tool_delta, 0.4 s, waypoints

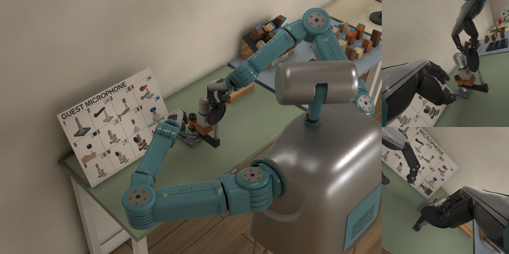R 90 1129 1333, 0 100 1, -68 -1 73, 4, tips 15 36 124, 24 55 125, 6 55 125. L -26 1157 1242, 26 89 37, 11 36 -93, 37, tips 15 -20 125, 24 -73 125, 6 -73 125. Base. Camera 1379, 0 68 73, 100 0 0

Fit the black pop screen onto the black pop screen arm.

R500500500500500500506t500497501i500503500m500503500 L500500500500500500499t500500500i500501500m500500500 B500500500
